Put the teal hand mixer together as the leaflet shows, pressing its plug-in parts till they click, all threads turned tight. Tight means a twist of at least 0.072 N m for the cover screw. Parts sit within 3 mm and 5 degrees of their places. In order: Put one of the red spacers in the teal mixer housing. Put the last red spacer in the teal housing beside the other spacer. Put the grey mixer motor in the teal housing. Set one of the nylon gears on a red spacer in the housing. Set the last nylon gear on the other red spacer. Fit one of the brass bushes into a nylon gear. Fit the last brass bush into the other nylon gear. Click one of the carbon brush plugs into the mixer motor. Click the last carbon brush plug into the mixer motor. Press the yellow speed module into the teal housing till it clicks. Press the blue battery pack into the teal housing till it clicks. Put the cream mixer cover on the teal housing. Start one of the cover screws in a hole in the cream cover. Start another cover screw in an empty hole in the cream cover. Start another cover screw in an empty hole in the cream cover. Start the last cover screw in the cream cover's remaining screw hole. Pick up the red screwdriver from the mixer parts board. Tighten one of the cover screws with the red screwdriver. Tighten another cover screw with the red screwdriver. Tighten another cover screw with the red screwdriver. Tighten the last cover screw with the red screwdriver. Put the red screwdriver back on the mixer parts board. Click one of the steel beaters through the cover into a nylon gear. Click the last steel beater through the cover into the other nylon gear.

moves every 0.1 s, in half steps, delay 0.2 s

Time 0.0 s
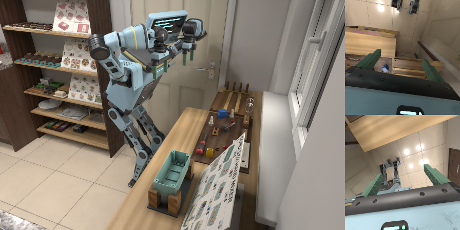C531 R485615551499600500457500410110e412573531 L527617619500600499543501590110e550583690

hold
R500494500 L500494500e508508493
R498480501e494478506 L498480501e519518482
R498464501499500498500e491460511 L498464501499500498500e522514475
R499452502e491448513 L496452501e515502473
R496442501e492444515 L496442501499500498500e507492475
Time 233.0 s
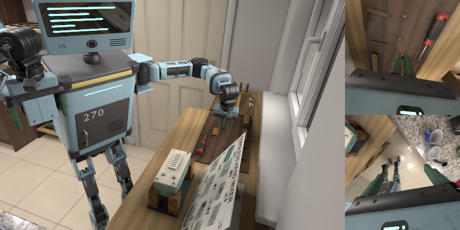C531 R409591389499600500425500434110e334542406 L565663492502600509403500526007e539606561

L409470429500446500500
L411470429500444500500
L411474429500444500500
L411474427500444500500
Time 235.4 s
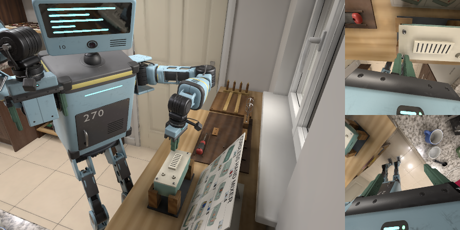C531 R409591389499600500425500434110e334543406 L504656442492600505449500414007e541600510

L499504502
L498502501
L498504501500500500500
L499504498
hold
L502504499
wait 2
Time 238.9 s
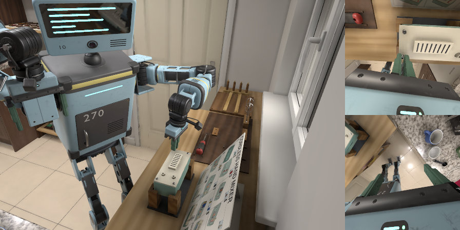C531 R409591389499600500425500434110e334543406 L504655442492600505449500414007e541600510

hold
L502502499
L502498499
L502496501
L501498504
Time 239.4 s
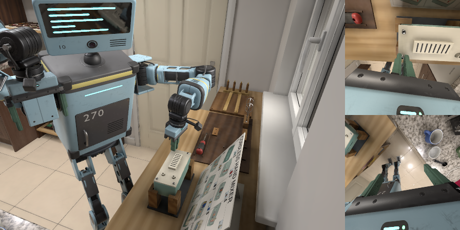C531 R409591390499600500425500434110e334543406 L504656442492600505449500414007e541600510

L501504504
L501510502
hold
hold
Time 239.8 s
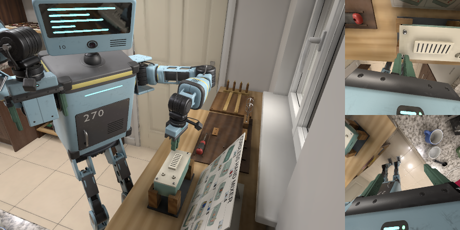C531 R409591390499600500425500434110e334543406 L504656443492600504449500414007e541600510

L500502500
L500498500
L498496499
L495498497
L497504497
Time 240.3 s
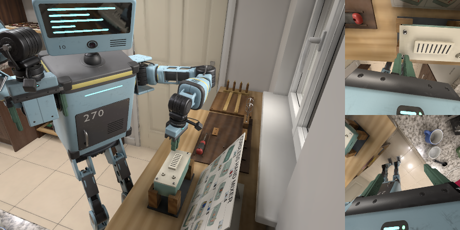C531 R409591389499600500425500434110e334543406 L504656443492600505449500414007e541600510

L499510498
hold
hold
hold
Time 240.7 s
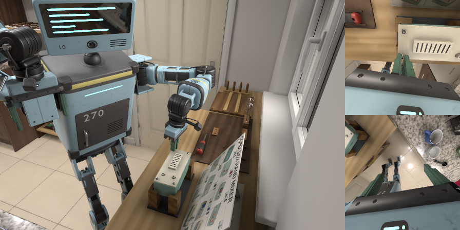C531 R409591389499600500425500434110e334543406 L504656442492600505449500414007e541601509

L500502500
L500504500500508500500
L500504500500548500500
L500504500500592500500
L500504500500612500500e493500483
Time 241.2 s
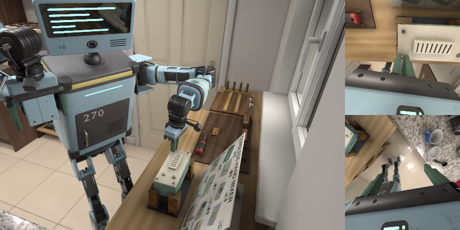C531 R409591389499600500425500434110e334543406 L504657442492600505447500415007e541601509

L500506500500614500500
L500506500500614500500
L500506500501616502500
L502506499501616502500e499500496
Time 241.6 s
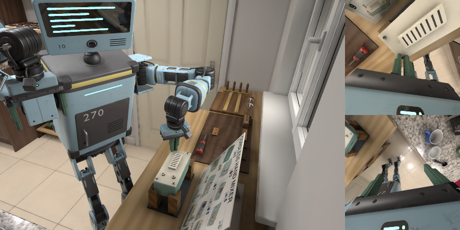C531 R409591389499600500425500434110e334542406 L503657442497600508406500465007e540601506

L502506499500614500500
L502506499500616500500
L502506499500616500500
L502506499500614500500e505500511
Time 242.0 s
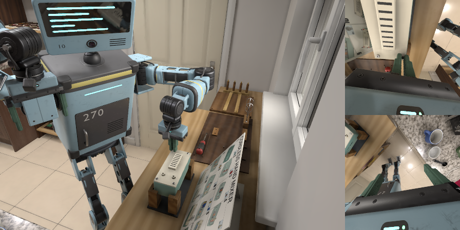C531 R409591390499600500425500434110e334542406 L503657442505600507419500558007e539601505

L502506499501614502500
L502506499501616502500
L502506499500616500500
L502506499500612500500e506500519
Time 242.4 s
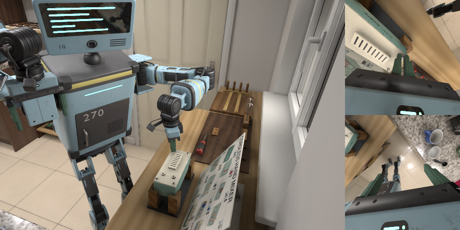C531 R409591390499600500425500434110e334543406 L503657442509600500492500600007e540601507

L502506499500610500500
L502506499500610500500
L502506499501610502500
L502506499502610501500
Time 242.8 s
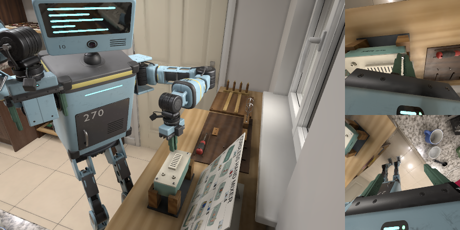C531 R409591390499600500425500434110e334543406 L503657443506600493570500571007e541602511

L502506499500608500500e500502508
L502506499500576500500
L502506499500532500500
hold
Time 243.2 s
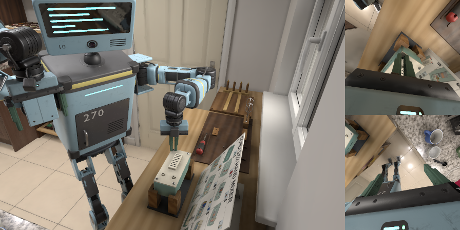C531 R409591390499600500425500434110e334543406 L503657443500600491600500506007e542603514

hold
L502500499
L502496499
hold
hold
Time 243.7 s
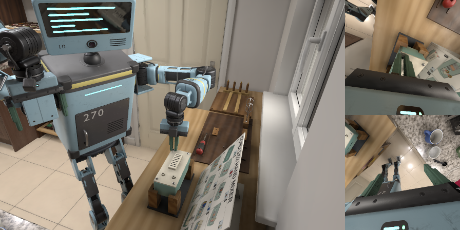C531 R409591389499600500425500434110e334542406 L503657443498600491598500482007e542603515

L500498500
L500500500500500500510
L500500500500500500509
hold
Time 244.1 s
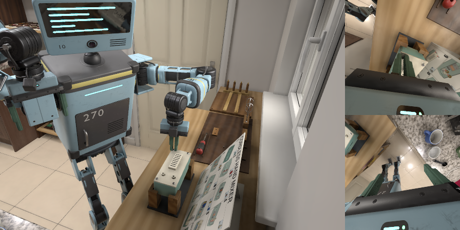C531 R409591389499600500425500434110e334542406 L503657443498600491598500482007e542603515

L500502500
L500500500
L500484500
L500468500
L500462500
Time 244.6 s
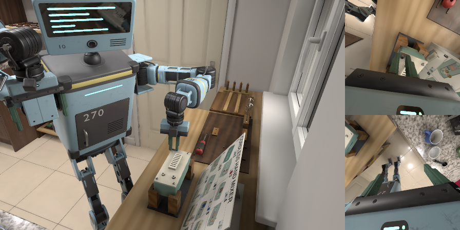C531 R409591389499600500425500434110e334542406 L504657443498600491598500482016e542603515

L500464500
L500478500
L500492500
hold
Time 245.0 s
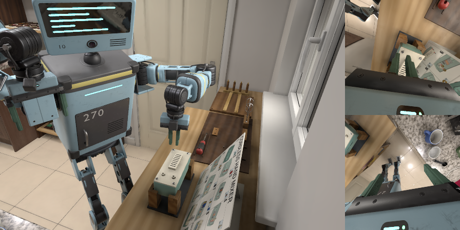C531 R409591389499600500425500434110e334542406 L503649443498600491598500482016e542600515

hold
B500500501
B498502508
B496506521
B493510536
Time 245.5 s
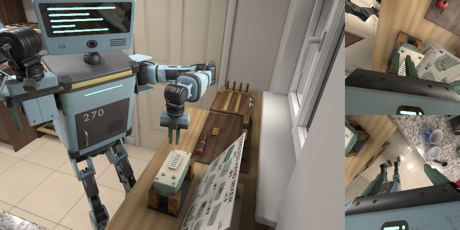C531 R409591389499600500425500434110e334542406 L504648443498600491598500482016e542599515

B489514549
B487516559
B485518566
B484519571
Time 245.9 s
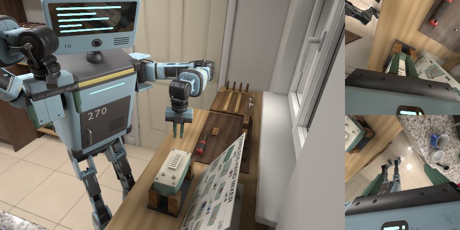C531 R421592394499600501432500427110e345542404 L509649457499600492600500492016e540599533

B484519572
B485518569
B486517564
B488515555
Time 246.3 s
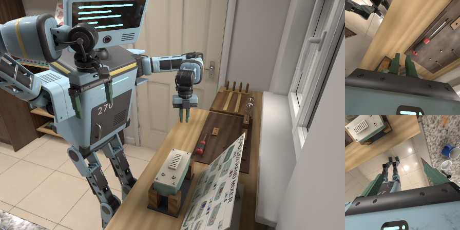C531 R443591410499600500449500414110e367542403 L517648490501600491599501513016e531599570

B491512544
B494508530
B497504515
hold
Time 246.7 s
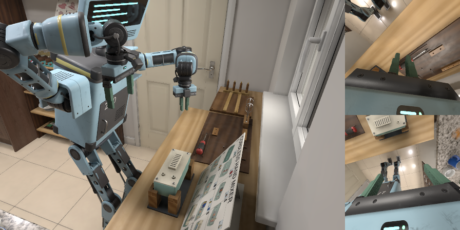C531 R458591426499600500464499407110e385542406 L517648517502600491595501530016e518599599

hold
hold
hold
hold
